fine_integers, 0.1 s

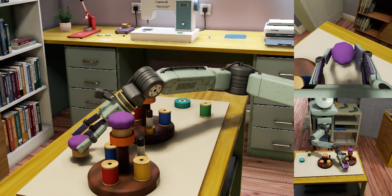R 949 132 70, 71 33 -62, 43 -90 0, 64. Base. Camera 562 1062 537, 20 -92 -33, -98 -20 -2
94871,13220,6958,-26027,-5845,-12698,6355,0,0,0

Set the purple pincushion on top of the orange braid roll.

94009,11878,11034,-26299,-5299,-12842,5799,-3,-1,0
